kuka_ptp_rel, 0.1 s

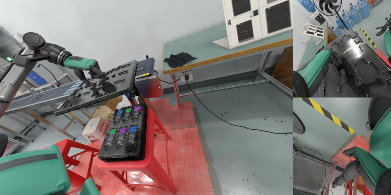R joints -23 16 -10 96 -25 19 -153, 316 -164 330, 92 38 10, 5 14 -99, 96, tips 15 -12 123, 21 106 124, 4 106 125, -13 107 122, -28 104 102. L joints 108 112 -52 99 131 -94 -53, 410 486 856, 0 0 -100, -61 79 0, 9, tips 17 -30 106, 18 -64 107, 6 -45 63, -10 -43 56, -22 -42 51. Torso joints 7. Base. Head 42 16. Camera 295 63 999, 47 64 -60, 58 -74 -34

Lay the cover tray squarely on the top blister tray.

R: PTP_REL {A1 0.04, A2 0.04, A3 0.00, A4 -0.07, A5 0.03, A6 0.06, A7 0.06}
L: PTP_REL {A1 0.00, A2 -0.03, A3 0.12, A4 0.13, A5 -0.04, A6 0.00, A7 0.17}
L: GRIP(0.0)
SET_base({forward -16.3, left 15.2, turn_left -0.22})
